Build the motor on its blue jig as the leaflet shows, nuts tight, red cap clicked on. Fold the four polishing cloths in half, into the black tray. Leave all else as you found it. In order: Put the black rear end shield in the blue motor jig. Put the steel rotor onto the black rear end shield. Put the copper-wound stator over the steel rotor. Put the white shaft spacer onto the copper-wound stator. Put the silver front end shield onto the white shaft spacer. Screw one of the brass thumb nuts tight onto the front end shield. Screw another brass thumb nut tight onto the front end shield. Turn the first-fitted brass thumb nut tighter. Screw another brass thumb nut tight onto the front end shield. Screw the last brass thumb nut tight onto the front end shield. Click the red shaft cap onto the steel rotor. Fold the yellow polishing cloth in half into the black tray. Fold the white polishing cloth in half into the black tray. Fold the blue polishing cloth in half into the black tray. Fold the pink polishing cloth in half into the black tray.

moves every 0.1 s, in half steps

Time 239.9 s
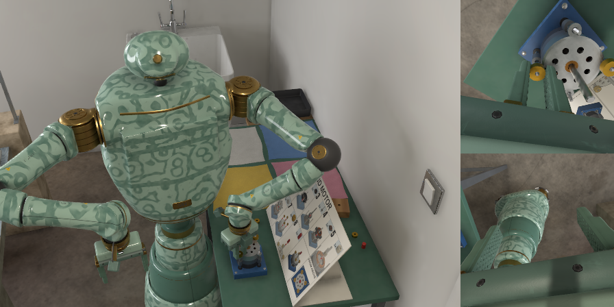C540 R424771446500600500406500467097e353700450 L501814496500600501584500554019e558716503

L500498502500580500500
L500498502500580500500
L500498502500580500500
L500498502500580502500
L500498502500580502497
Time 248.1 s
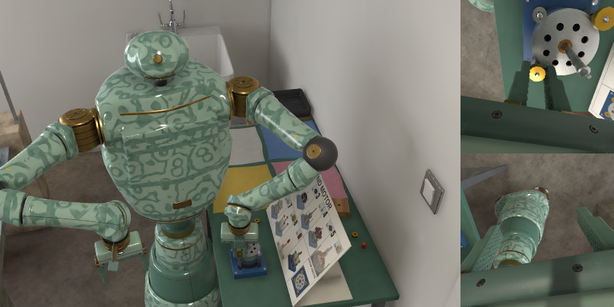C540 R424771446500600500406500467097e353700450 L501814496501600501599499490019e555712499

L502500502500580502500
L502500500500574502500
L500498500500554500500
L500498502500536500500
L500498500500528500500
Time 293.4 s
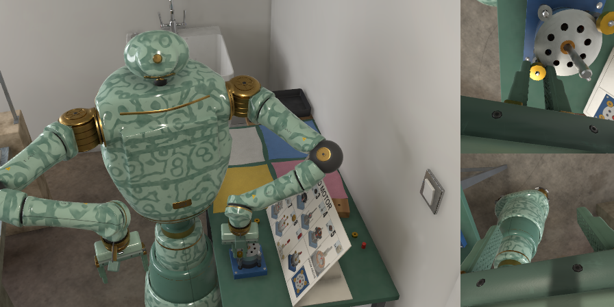C540 R424771446500600500406500467097e353700450 L501814496500600501600500505019e561721508

L500500502500506500500
L500500500500506500500
L500500500500506500500
L500500500500506500500
L500500500500506500500
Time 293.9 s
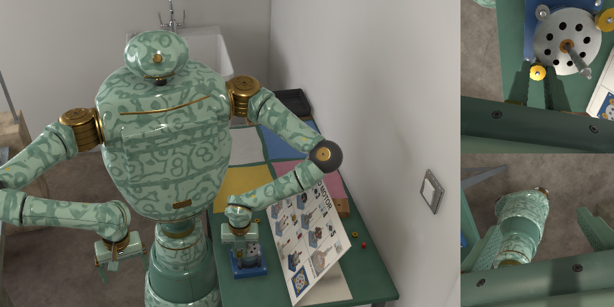C540 R424771446500600500406500467097e353700450 L501814496500600501600499501019e561721507

L500500500500506502500
L500500500500506502500
L500500502500506500500
L500500502498510500500
L500500502500512500500
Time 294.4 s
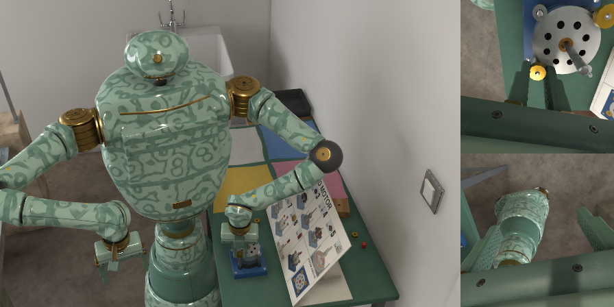C540 R424771446500600500406500467097e353700450 L501814496500600500600500495019e561721507

L500500502500512500500
hold
L500500500500506500500
L500500500500506500500
L500500500500506502500
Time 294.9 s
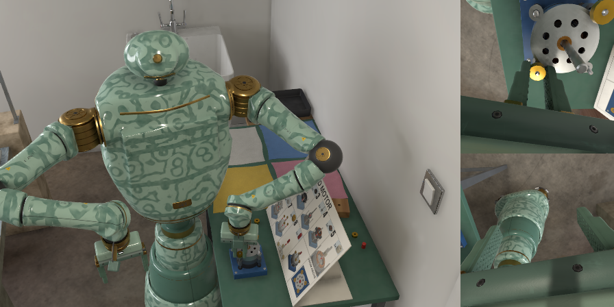C540 R424771446500600500406500467097e353700450 L501814496500600501600500490019e561721507

L500500500500506502500e505506507
L500498500500510500500e506512511
L500498500500512500500e504512511
hold
hold
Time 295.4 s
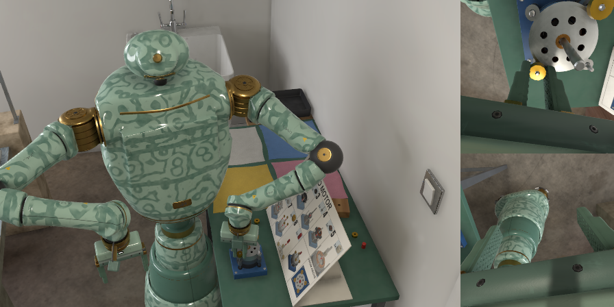C540 R424771446500600500406500467097e353700450 L501814496500600501599500484019e562723509

hold
L500498502500502500512
hold
hold
L500500500
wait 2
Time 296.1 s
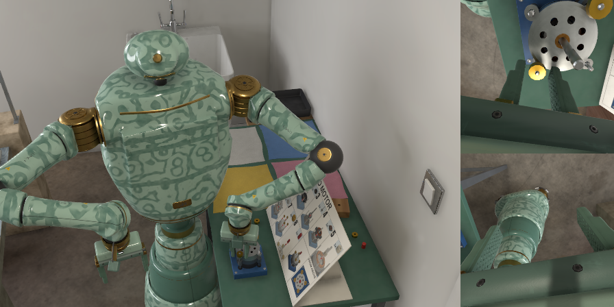C540 R424771446500600500406500467097e353700450 L501814495500600501599500484031e562722509

hold
L500494502500492500500
L500486502500482500500
L500478500498474500500
L500476500498468500500
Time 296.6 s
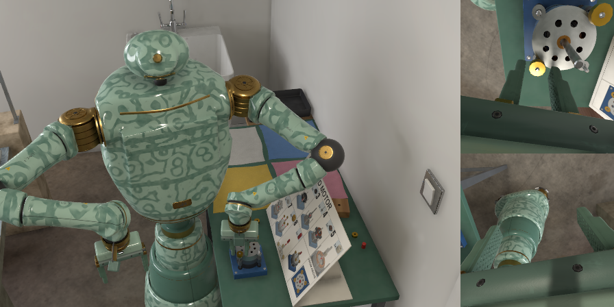C540 R424771446500600500406500467097e353700450 L501811496500600500600500498031e563721509

L500476500500464502500
L502476498500464500500
L507484497500464500500
L511492494500464500500
L514496492500464500500
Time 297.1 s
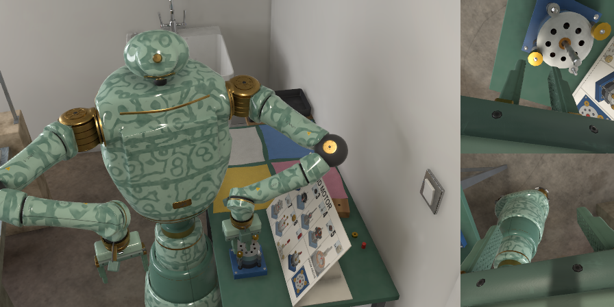C540 R424771446500600500406500467097e353700450 L503806495500600499595501532031e565719511

L516498493500464500500
L516498493502464500500
L514498492502464500500
L514498490500464498500
L514500492500464498500
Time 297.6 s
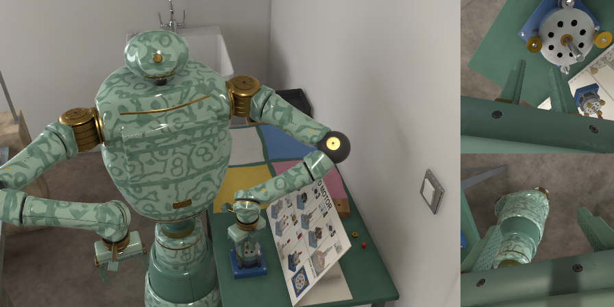C540 R424771446500600500406500467097e353700450 L507806492500600500579500562031e567718514

L516500493500464500500
L515500495500464500500
L517498497500464500500
L516498501500464500500
L517500505500466500500
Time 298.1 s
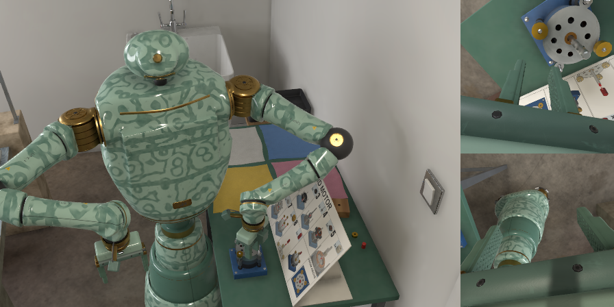C540 R424771446500600500406500467097e353700450 L511806491499600500556500583031e570718518

L519500510500464498500
L518498512500464498500
L518498512500464500500
L518500512500464500500
L518500513500464500500
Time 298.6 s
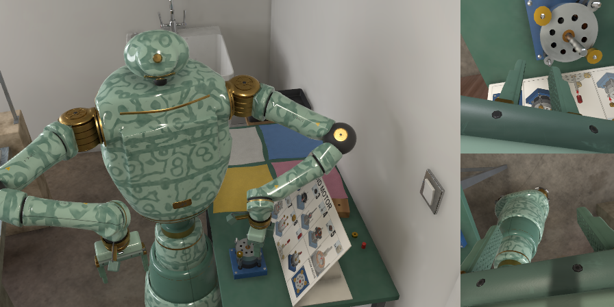C540 R424771446500600500406500467097e353700450 L516806494500600500522500598031e573718523

L518500513500464500500
L518500512500466500500
L516500513500466500500
L511498516500464500500
L507498520502464500500
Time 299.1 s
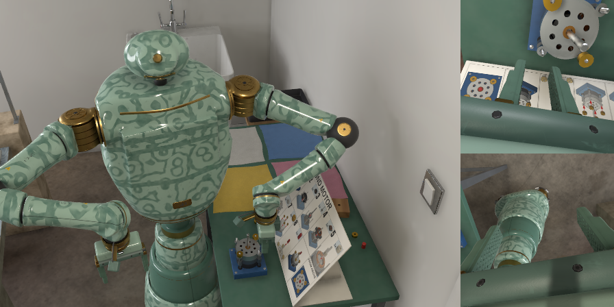C540 R424771446500600500406500467097e353700450 L521806498500600499488501599031e576718530

L502500521502464498500
L500500520500464498500
L498500522500464500500
L500500522500464500500
L500500522500464500500
